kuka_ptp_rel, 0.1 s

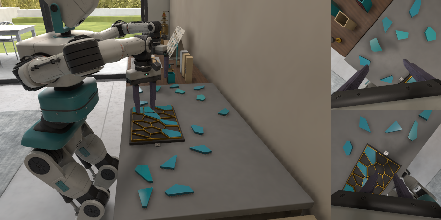R joints 112 32 -101 109 -72 85 -51, 402 -103 142, 0 0 -100, -81 -59 0, 55. L joints 115 74 -104 113 100 -97 103, 389 361 142, 0 0 -100, 90 -44 0, 128. Torso joints 297. Base. Camera 558 -958 568, -8 89 -45, 100 8 0

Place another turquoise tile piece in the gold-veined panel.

R: PTP_REL {A1 -0.02, A2 -0.18, A3 -0.01, A4 -0.16, A5 0.02, A6 0.03, A7 0.01}
L: PTP_REL {A1 -0.06, A2 0.06, A3 -0.04, A4 -0.13, A5 -0.03, A6 0.07, A7 -0.18}
SET_base({forward -3.2, left 0.0, turn_left -0.05})
